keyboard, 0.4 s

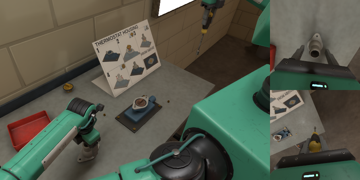R 374 375 930, 0 100 0, 83 0 56, 33. L -142 686 417, -1 100 1, 76 1 -65, 76. Base. Camera 738, 4 67 74, 100 -6 0

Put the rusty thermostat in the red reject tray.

R> x10 L> d20 r50 w21 x40
